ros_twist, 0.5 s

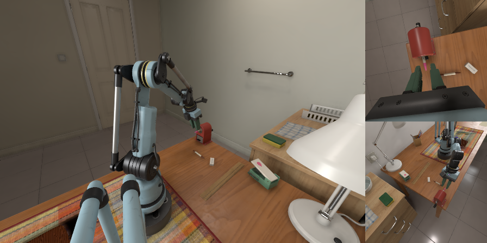R 294 348 123, 30 13 -94, 38 -92 0, 24. Camera 24 -351 502, 24 87 -42, 96 -26 0

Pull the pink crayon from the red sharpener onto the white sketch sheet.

twist: {linear: {x: 0.025, y: 0.018, z: -0.048}, angular: {x: 0.00, y: 0.00, z: 0.02}}
gripper: {position: 0.024}
